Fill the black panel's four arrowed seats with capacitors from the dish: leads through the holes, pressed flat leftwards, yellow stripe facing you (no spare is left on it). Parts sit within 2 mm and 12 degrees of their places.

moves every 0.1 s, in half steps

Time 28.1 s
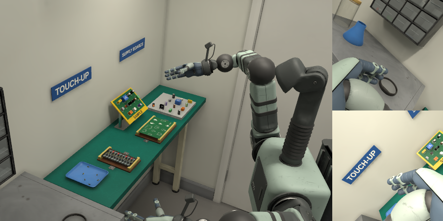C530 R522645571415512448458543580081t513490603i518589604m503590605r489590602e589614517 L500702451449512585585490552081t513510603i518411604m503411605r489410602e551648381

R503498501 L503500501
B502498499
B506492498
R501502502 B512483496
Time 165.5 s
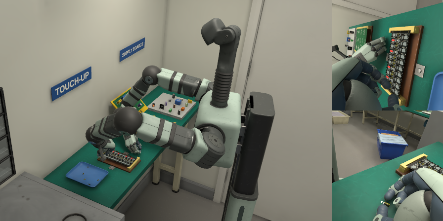C530 R495765605559581497495500400004t514528590i515551592m505536562r492534556e504674628 L456745569468591525429494430004t514473590i515448592m506464562r492466555e486655496

R497500495
R497500495
R498500494
R498500494
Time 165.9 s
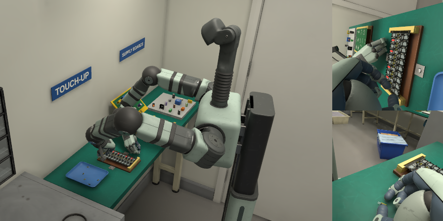C530 R494765604559581497495500400004t514528590i515551592m505536562r492534556e503675628 L456745569468591525429494430004t514473590i515448592m506464562r492466555e486655496

hold
hold
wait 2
R503498498
R508498497
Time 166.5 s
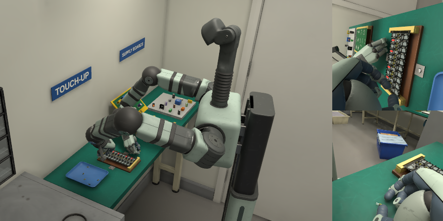C530 R494765603559581497495500400004t514528590i515551592m505536562r492534556e503675628 L456745569468591525429494430004t514473590i515448592m506464562r492466555e486655496

R509498496
R508498497
R505498497
R504498495
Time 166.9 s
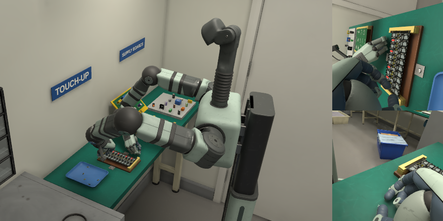C530 R495765603559581497495500400004t514528590i515551592m505536562r492534556e503674627 L456745569468591525429494430004t514473590i515448592m506464562r492466555e486655496

hold
R502498496
hold
hold
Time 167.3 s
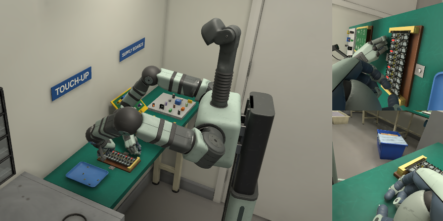C530 R495765602559581497495500400004t514528590i515551592m505536562r492534556e503674627 L456745569468591525429494430004t514473590i515448592m506464562r492466555e486655496

R499500503
R496500505
R496500505
R498500504
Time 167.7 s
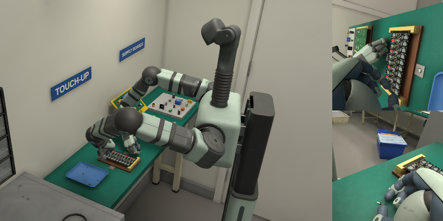C530 R494765603559581497495500400004t514528590i515551592m505536562r492534556e503675628 L456745569468591525429494430004t514473590i515448592m506464562r492466555e486655496

R499500503
hold
hold
R506498501
R508498502
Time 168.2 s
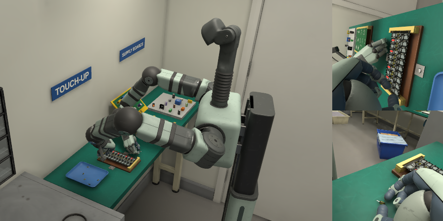C530 R494765604559581497495500400004t514528590i515551592m505536562r492534556e503675628 L456745569468591525429494430004t514473590i515448592m506464562r492466555e486655496

R510498501
R510498501
R507498503
hold
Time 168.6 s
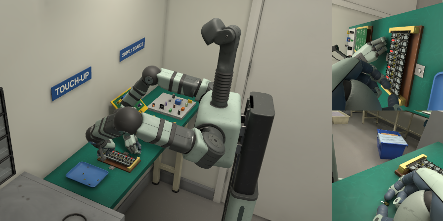C530 R495765604559581497495500400004t514528590i515551592m505536562r492534556e503674628 L456745569468591525429494430004t514473590i515448592m506464562r492466555e486655496

R502498503
R503498505
hold
hold
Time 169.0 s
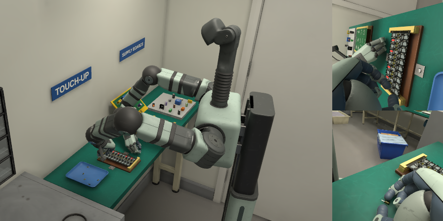C530 R495765605559581497495500400004t514528590i515551592m505536562r492534556e504674629 L456745569468591525429494430004t514473590i515448592m506464562r492466555e486655496

R501498497
R499500496
R498500494
R497500495
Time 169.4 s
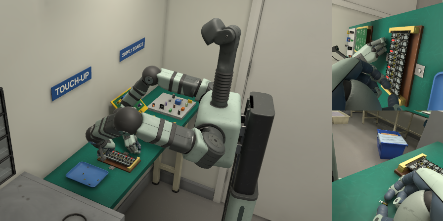C530 R495765604559581497495500400004t514528590i515551592m505536562r492534556e504675629 L456745569468591525429494430004t514473590i515448592m506464562r492466555e486655496

R497500495
R499500496
R501500497
hold
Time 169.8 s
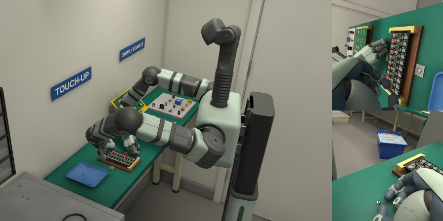C530 R494765604559581497495500400004t514528590i515551592m505536562r492534556e503675629 L456745569468591525429494430004t514473590i515448592m506464562r492466555e486655496

hold
Rt500503500i500498500
Rt500506500i500495500
hold
Ri500495500
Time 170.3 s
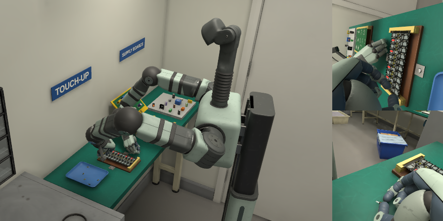C530 R494765604559581497495500400000t514532590i515548592m505536562r492534556e503675629 L456745569468591525429494430004t514473590i515448592m506464562r492466555e486655496

Rt500503500i500495500
Ri500495499
Rt500499499i500499499
Rt501502498i501497498m500500499r500500498
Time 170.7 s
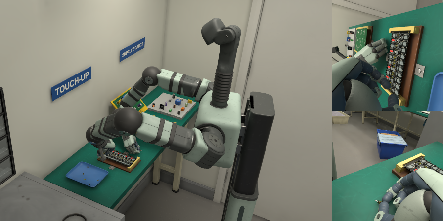C530 R494765604559581497495500400000t514533591i516545592m505536562r492534556e503675629 L456745569468591525429494430004t514473590i515448592m506464562r492466555e486655496

Rm500500497
Rr500500497
Ri500498499m500500497
Rm500500498r500500498
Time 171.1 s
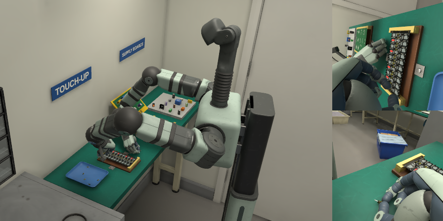C530 R494765604559581497495500400000t514533590i516545592m505536559r492534553e503675629 L456745569468591525429494430004t514473590i515448592m506464562r492466555e486655496

R503494498r500501498
R503490498
R503484501
R503480501
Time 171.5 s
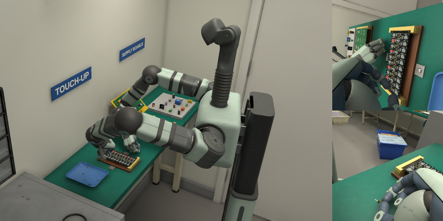C530 R494763604559581497495500400000t514533590i516545592m505536558r492535551e504674628 L456745569468591525429494430004t514473590i515448592m506464562r492466555e486655496

hold
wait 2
R502498499
hold
R502504499
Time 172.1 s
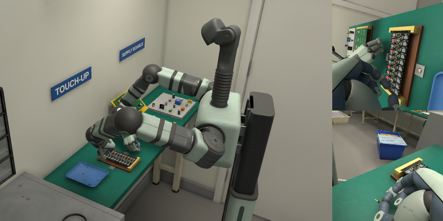C530 R494762604559581497495500400000t514533590i516545592m505536558r492535551e504673628 L456745569468591525429494430004t514473590i515448592m506464562r492466555e486655496

R504512499
R504514499
R502510499
hold
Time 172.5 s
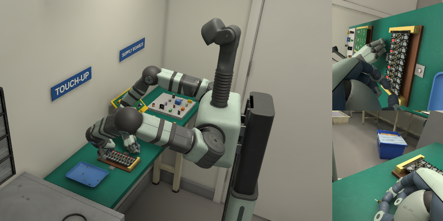C530 R494764603559581497495500400000t514533590i516545592m505536558r492535551e504675628 L456745569468591525429494430004t514473590i515448592m506464562r492466555e486655496

R502502499
hold
hold
hold
Rt500501499i500499499
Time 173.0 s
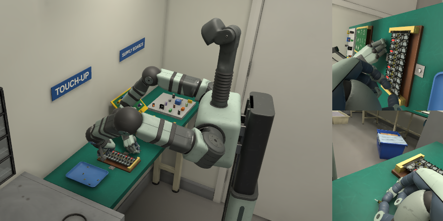C530 R494765603559581497495500400000t514533590i516545592m505536558r492535551e503675629 L456745569468591525429494430004t514473590i515448592m506464562r492466555e486655496

Rt500501500i500499500
Rt500499500i500501500
hold
Rt500498500i500502500
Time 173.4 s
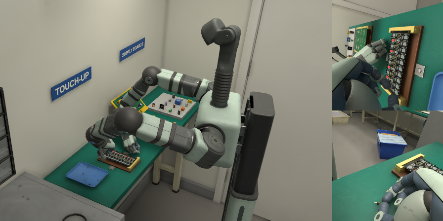C530 R494765603559581497495500400000t514532590i516545592m505536558r492535551e503675629 L456745569468591525429494430004t514473590i515448592m506464562r492466555e486655496

Rt500495500i499506500m500500502r500499502
Ri499506500r500499503
Rt500497500m500499503r500499503
Rm500500502r500500502
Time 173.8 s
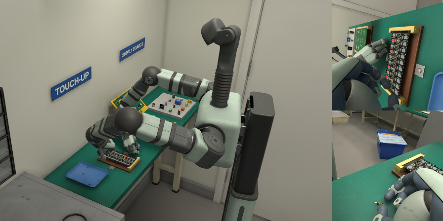C530 R494765603559581497495500400004t514527590i515551592m505536561r492534554e503675628 L456745569468591525429494430004t514473590i515448592m506464562r492466555e486655496

Rm500500502r500500502
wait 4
R503492501
R501484502
R483478511
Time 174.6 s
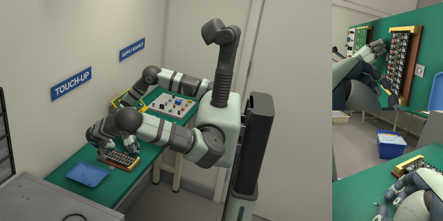C530 R493763604559581497495500400004t514527591i515552592m505536562r492534556e504674629 L456745569468591525429494430004t514473590i515448592m506464562r492466555e486655496

R467474519500502500500
R474482515
hold
hold
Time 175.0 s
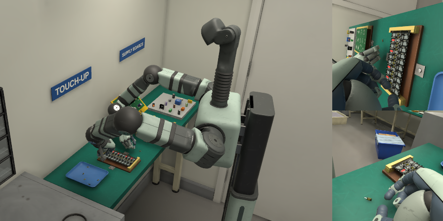C530 R488760607559580497494500400004t514527591i515552592m505536562r492534556e505676633 L456745569468591525429494430004t514473590i515448592m506464562r492466555e486655496

hold
hold
R512502497501494502500
R522506493501490502500
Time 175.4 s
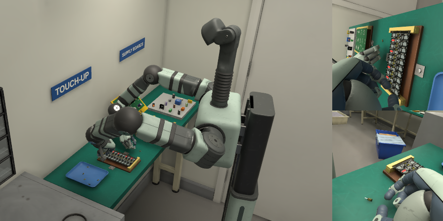C530 R489760606559581498496500400004t514527591i515552592m505536562r492534556e505675632 L456745569468591525429494430004t514473590i515448592m506464562r492466555e486655496

R525508491500488500500
R525508491500488500500
R526508492500486500500
R522508493500488500500
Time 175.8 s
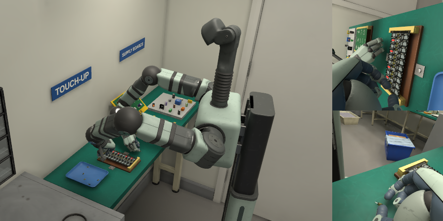C530 R494762605559581504506500400004t514527591i515552592m505536562r492534556e503674627 L456745569468591525429494430004t514473590i515448592m506464562r492466555e486655496

R514510496
R508510497500498500500
R504508499
R503506501
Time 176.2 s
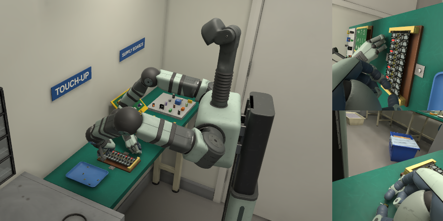C530 R496764604559581505508500400004t514527591i515552592m505536562r492534556e503675625 L456745569468591525429494430004t514473590i515448592m506464562r492466555e486655496

hold
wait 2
R503498501
R503496501
R502496503
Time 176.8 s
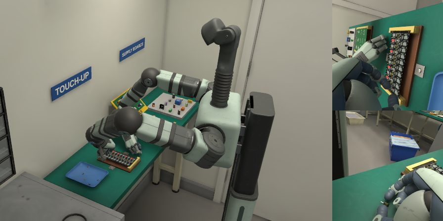C530 R496765605559581505508500400004t514527591i515552592m505536562r492534556e503676625 L456745569468591525429494430004t514473590i515448592m506464562r492466555e486655496

R503498505
R503498505
R502498503
hold
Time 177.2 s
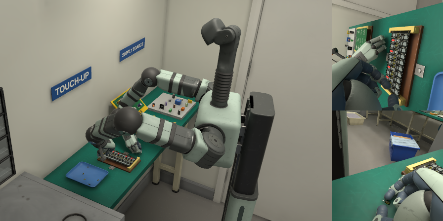C530 R496764606559581505508500400004t514527591i515552592m505536562r492534556e503676626 L456745569468591525429494430004t514473590i515448592m506464562r492466555e486655496

hold
R501500497
R498500494
R497500492
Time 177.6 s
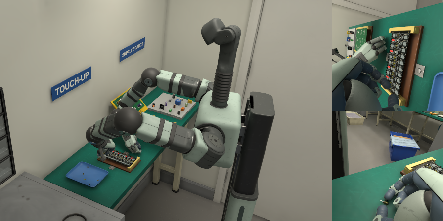C530 R495765605559581505508500400004t514527591i515552592m505536562r492534556e503676626 L456745569468591525429494430004t514473590i515448592m506464562r492466555e486655496

R497500492
hold
hold
hold
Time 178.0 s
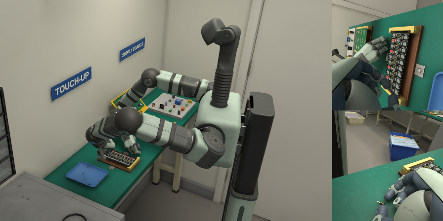C530 R494765604559581505508500400004t514527591i515552592m505536562r492534556e503677626 L456745569468591525429494430004t514473590i515448592m506464562r492466555e486655496

hold
R506498501
R507498503
R508498504500502500500
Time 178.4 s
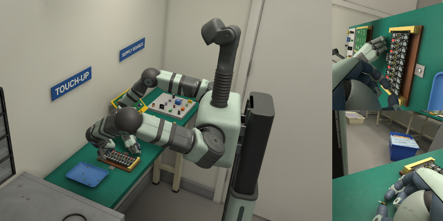C530 R495765605559581505508500400004t514527591i515552592m505536562r492534556e503676626 L456745569468591525429494430004t514473590i515448592m506464562r492466555e486655496

R509498503
R507498503
R504498502
hold
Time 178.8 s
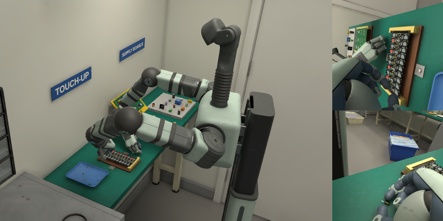C530 R496764606559581505508500400004t514527591i515552592m505536562r492534556e503676626 L456745569468591525429494430004t514473590i515448592m506464562r492466555e486655496

R502498503
hold
hold
R502500496
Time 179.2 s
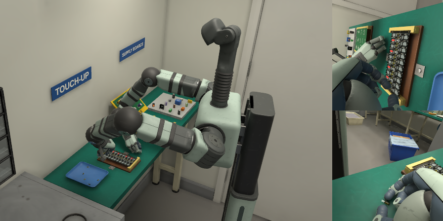C530 R496764606559581505507500400004t514527591i515552592m505536562r492534556e503676627 L456745569468591525429494430004t514473590i515448592m506464562r492466555e486655496

R500500493
R498500494
R498500494
R498500494
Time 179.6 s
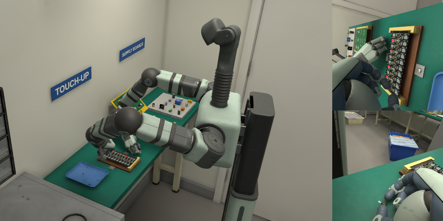C530 R495765605559581505507500400004t514527591i515552592m505536562r492534556e503676626 L456745569468591525429494430004t514473590i515448592m506464562r492466555e486655496

hold
R501498497
hold
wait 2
Rt500504500i500496500
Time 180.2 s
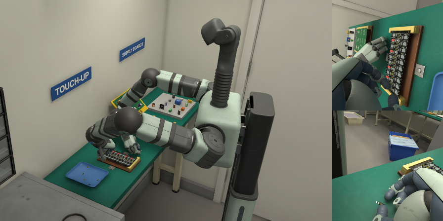C530 R494765604559581505508500400004t514527591i515552592m505536562r492534556e503677626 L456745569468591525429494430004t514473590i515448592m506464562r492466555e486655496

Rt500505500i500495500
Ri501495500
Rt500503500i501495500
Rt500503500i501495499
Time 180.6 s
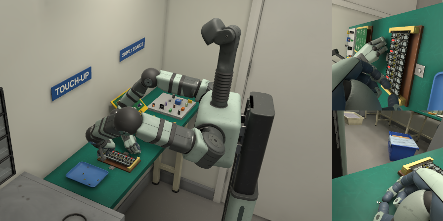C530 R494765604559581505508500400000t514532591i516545592m505536562r492534556e503677626 L456745569468591525429494430004t514473590i515448592m506464562r492466555e486655496

Rt500503500
Rt500499499i500499499
Rt501502498i500497498m500501499r500500499
Rm500500498r500500497
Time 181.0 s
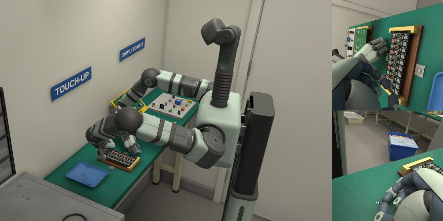C530 R494765604559581505508500400000t514532591i516544592m505536561r492534555e503677626 L456745569468591525429494430004t514473590i515448592m506464562r492466555e486655496

Rm500500497
hold
Rm500500497r500500498
R504494499
R504488499
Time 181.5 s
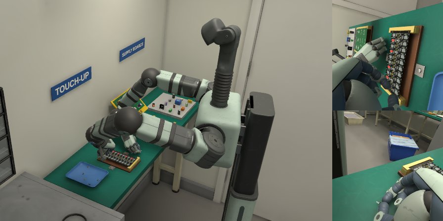C530 R494764604559581505507500400000t514532591i516544592m506536558r492534552e503676626 L456745569468591525429494430004t514473590i515448592m506464562r492466555e486655496

R502482499r500501499
R502482499
hold
hold
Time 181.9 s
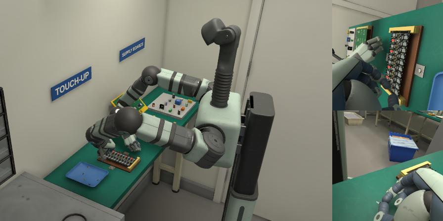C530 R494761604559581505508500400000t514532591i516544592m506536557r492535551e503674626 L456745569468591525429494430004t514473590i515448592m506464562r492466555e486655496

hold
R502486496499496506500
R502472492498492511500
R500468486497484517500
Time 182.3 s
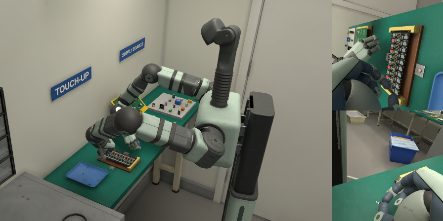C530 R494758603554584506512500401000t514532591i516544592m506536557r492535551e503670624 L456745569468591525429494430004t514473590i515448592m506464562r492466555e486655496

R499472481496478522500
R498474479493476526500
R497474481494476528500
R497476481492476527500e510462465
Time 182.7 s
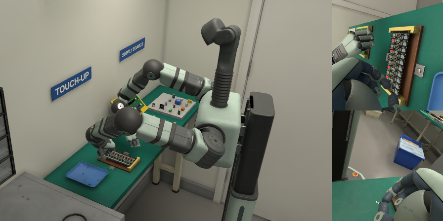C530 R492753599535593511529500404000t514532591i516544592m506536557r492535551e504660612 L456745568468591525429494430004t514473590i515448592m506464562r492466555e486655496

R498478482491476526500e511466473
R498480482488476525500e511472473
R498484482488476525500e512476478
R498488482487474523500e511478488
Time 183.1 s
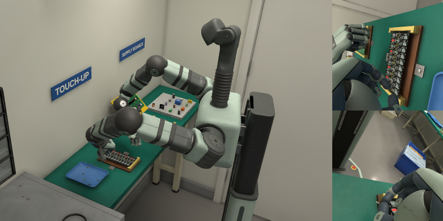C530 R491749595515599507547499412000t514532591i516544592m506536557r492535551e507653606 L456745568468591525429494430004t514473590i515448592m506464562r492466555e486656496

R498492482487474523500e509482499
R497496485484476523500e508484504
R497498485484476523500e504490507
R497498485483476521500e502494511
